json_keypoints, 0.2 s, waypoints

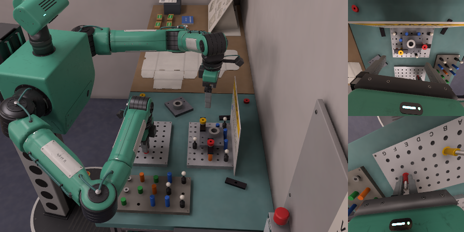R 428 -66 903, 0 0 -100, 0 100 0, 13. L 652 69 1098, 0 0 -100, 0 -100 0, 110. Camera 790 -939 1886, -20 72 -66, 97 24 -3
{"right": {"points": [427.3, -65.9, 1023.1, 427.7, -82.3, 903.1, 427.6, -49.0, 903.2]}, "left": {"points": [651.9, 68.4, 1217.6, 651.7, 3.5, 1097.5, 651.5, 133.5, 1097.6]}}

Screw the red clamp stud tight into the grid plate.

{"right": {"points": [427.2, -65.8, 1023.4, 421.9, -75.2, 903.4, 431.3, -57.3, 903.3]}, "left": {"points": [651.5, 68.5, 1217.7, 651.4, 3.6, 1097.7, 651.2, 133.6, 1097.8]}}
